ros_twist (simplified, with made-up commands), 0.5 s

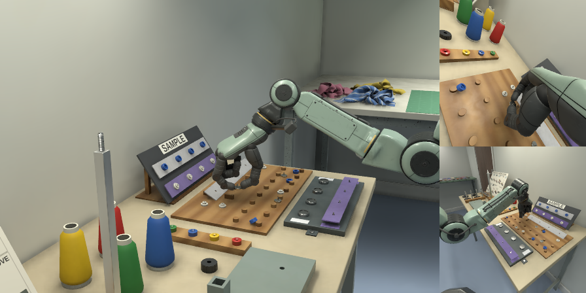R 738 53 845, 1 0 -100, 87 49 0, 5, tips 22 37 129, 24 69 132, 8 52 82, -13 48 73. Camera 345 1061 1272, 38 -88 -28, -92 -39 -1

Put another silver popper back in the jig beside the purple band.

twist: {linear: {x: -0.208, y: 0.027, z: 0.008}, angular: {x: 0.00, y: 0.00, z: -0.01}}
gripper: {position: 0.000}
thumb: {thumb_x: 0.000, thumb_y: 0.000, thumb_z: 0.000}
index: {index_x: 0.000, index_y: 0.000, index_z: 0.000}
middle: {middle_x: 0.000, middle_y: 0.002, middle_z: -0.005}
ring: {ring_x: 0.000, ring_y: 0.002, ring_z: -0.001}
